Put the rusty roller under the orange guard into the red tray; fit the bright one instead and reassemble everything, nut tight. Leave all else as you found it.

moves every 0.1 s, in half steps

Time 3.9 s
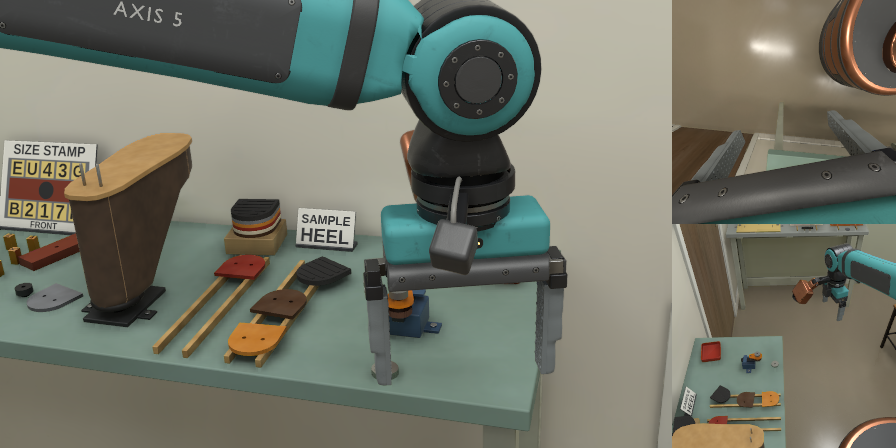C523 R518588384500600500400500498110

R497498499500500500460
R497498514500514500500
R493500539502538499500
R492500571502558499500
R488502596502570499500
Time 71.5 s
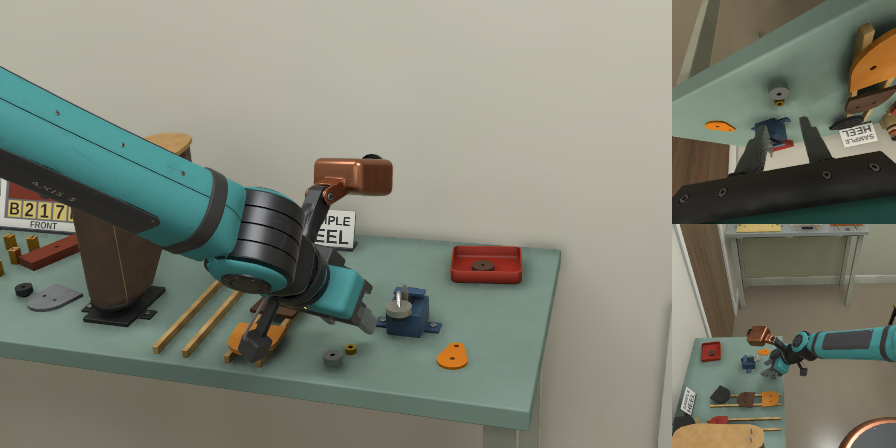C523 R497622463536573558415500553041

hold
R499498498
hold
R499506498500500500487
R499520498
R497532499
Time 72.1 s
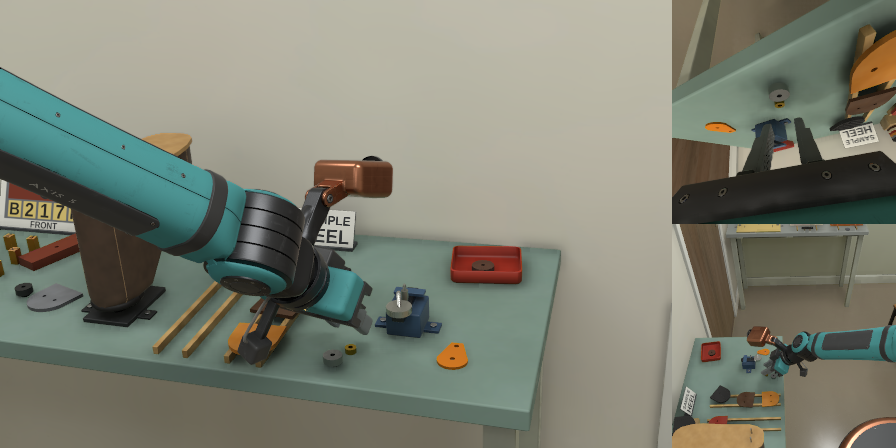C523 R497623463536573558415500553028

R497534499
R497528499
R499518498
R499510498
hold
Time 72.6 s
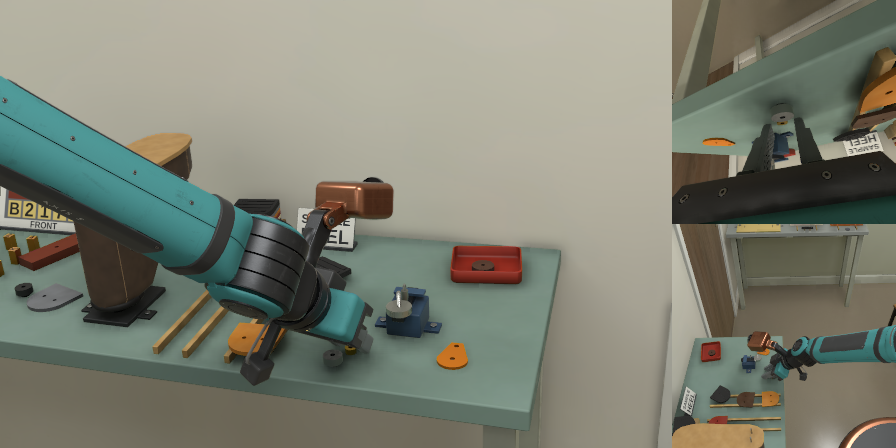C523 R497629463536573558415500553028

hold
hold
R499498498500500500472
hold
hold
hold
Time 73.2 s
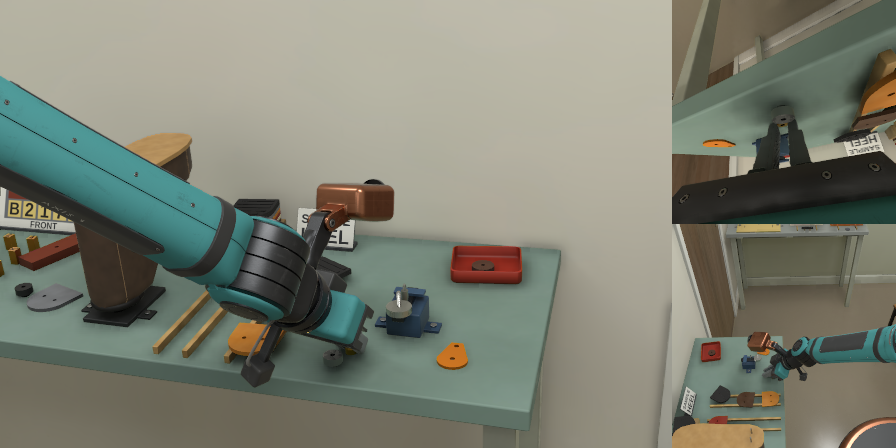C523 R497629463536573558415500553012

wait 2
R497484499
R498468501500498500500
R500448500500496500500
R506434500500492500500
R518424504500490500500
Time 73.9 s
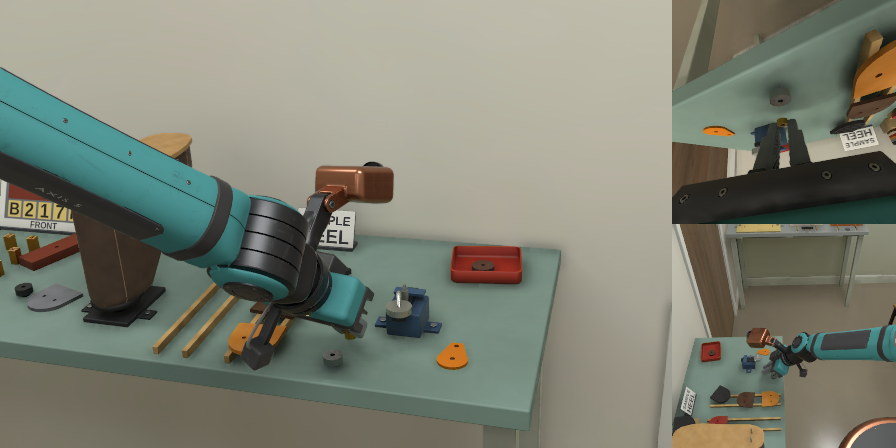C523 R497623464535574558414500552012

R532420507500488500500
R547430513500488500500
R558444513500488500500
R561464514502490499500
R555478512502490499500
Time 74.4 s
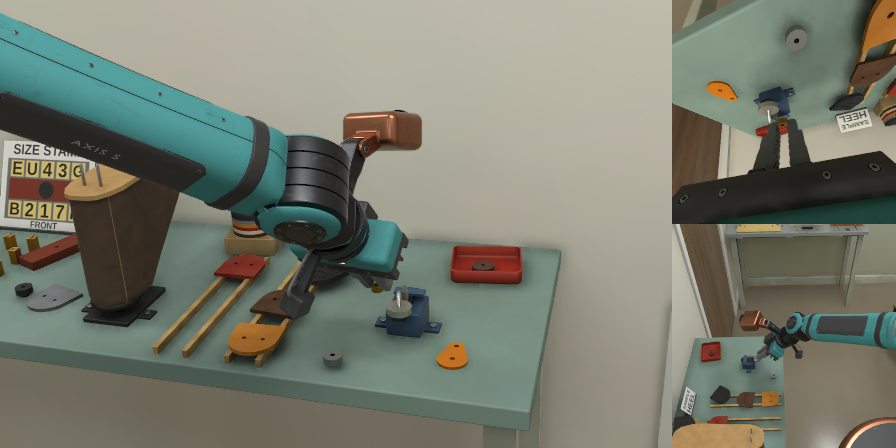C523 R507610466530574561410500544012

R535488509
hold
R504496499499498498500
hold
hold
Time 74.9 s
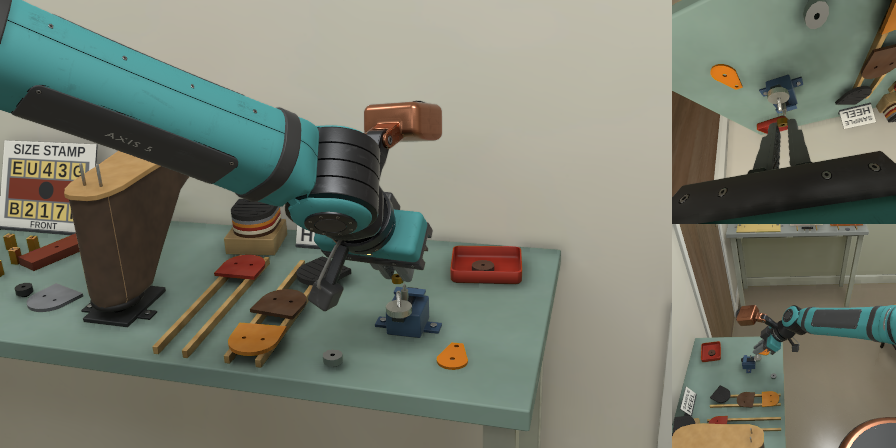C523 R511609467528573562409500541012

hold
R497506499
R497514499
R497518499
R499516498
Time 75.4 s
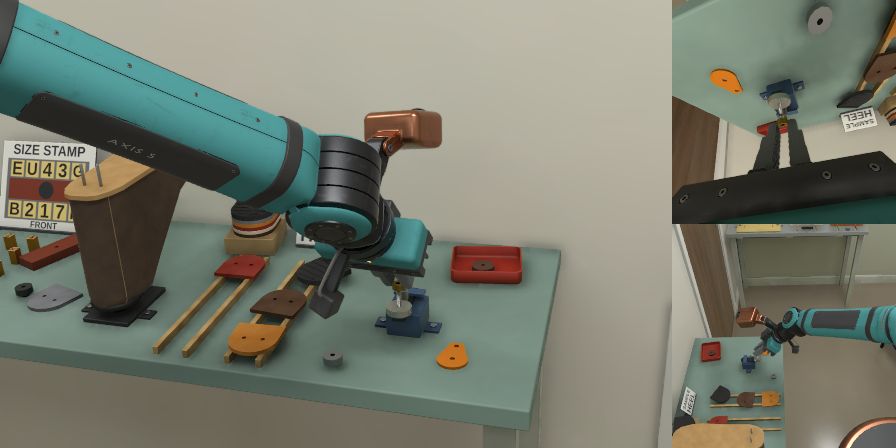C523 R511612467528574562409500541012

R499510498
R499508498
hold
hold
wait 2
R497506499
